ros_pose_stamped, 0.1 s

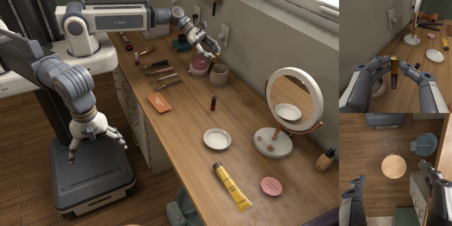R 615 106 958, 0 0 -100, 0 100 0, 126, tips 0 -75 146, 12 74 147, -12 74 147. L 306 689 965, 76 41 -51, 46 -89 -3, 13, tips 0 14 145, 12 -17 146, -12 -16 147. Camera 1086 130 1510, -66 29 -69, 41 91 -2
right_pose: {position: {x: 0.6150, y: 0.1065, z: 0.9580}, orientation: {x: 0.000, y: -1.000, z: 0.001, w: 0.001}}
right_gripper: {position: 0.1261}
right_thumb: {thumb_x: 0.0000, thumb_y: -0.0749, thumb_z: 0.1456}
right_index: {index_x: 0.0115, index_y: 0.0736, index_z: 0.1467}
right_middle: {middle_x: -0.0115, middle_y: 0.0736, middle_z: 0.1467}
left_pose: {position: {x: 0.3060, y: 0.6893, z: 0.9647}, orientation: {x: -0.845, y: -0.198, z: -0.479, w: 0.132}}
left_gripper: {position: 0.0132}
left_thumb: {thumb_x: 0.0000, thumb_y: 0.0138, thumb_z: 0.1454}
left_index: {index_x: 0.0115, index_y: -0.0169, index_z: 0.1465}
left_middle: {middle_x: -0.0115, middle_y: -0.0162, middle_z: 0.1467}

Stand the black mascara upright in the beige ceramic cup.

right_pose: {position: {x: 0.6152, y: 0.1063, z: 0.9578}, orientation: {x: 0.000, y: -1.000, z: 0.000, w: 0.000}}
left_pose: {position: {x: 0.2799, y: 0.7142, z: 0.9787}, orientation: {x: -0.796, y: -0.217, z: -0.539, w: 0.168}}
left_gripper: {position: 0.0004}
left_thumb: {thumb_x: 0.0000, thumb_y: 0.0062, thumb_z: 0.1428}
left_index: {index_x: 0.0115, index_y: -0.0111, index_z: 0.1446}
left_middle: {middle_x: -0.0115, middle_y: -0.0103, middle_z: 0.1449}
